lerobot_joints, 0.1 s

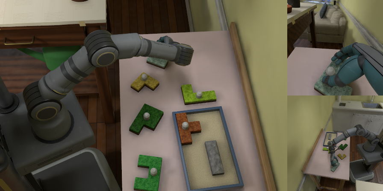R joints 4 47 -2 79 -122 -69 114, 530 121 52, -44 44 -78, 71 70 -1, 41, tips 13 13 104, 18 66 106, 3 67 105. Torso joints 516. Base. Camera 64 -725 1215, 24 49 -84, 89 -45 -1
{"j1.pos": 3.8, "j2.pos": 46.6, "j3.pos": -1.9, "j4.pos": 78.5, "j5.pos": -122.0, "j6.pos": -69.2, "j7.pos": 114.1, "grip.pos": 51, "thumb_x.pos": 13.0, "thumb_y.pos": 12.6, "thumb_z.pos": 104.5, "index_x.pos": 18.3, "index_y.pos": 66.0, "index_z.pos": 105.6, "middle_x.pos": 3.3, "middle_y.pos": 66.8, "middle_z.pos": 105.1, "t1.pos": 516.4, "forward.pos": 0.0, "left.pos": 0.0, "turn_left.pos": 0.0}

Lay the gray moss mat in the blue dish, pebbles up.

{"j1.pos": 3.8, "j2.pos": 46.9, "j3.pos": -1.9, "j4.pos": 78.7, "j5.pos": -121.9, "j6.pos": -69.0, "j7.pos": 113.7, "grip.pos": 51, "thumb_x.pos": 13.1, "thumb_y.pos": 12.4, "thumb_z.pos": 104.5, "index_x.pos": 18.2, "index_y.pos": 66.1, "index_z.pos": 105.5, "middle_x.pos": 3.4, "middle_y.pos": 66.8, "middle_z.pos": 105.1, "t1.pos": 516.4, "forward.pos": -0.1, "left.pos": 0.0, "turn_left.pos": 0.0}
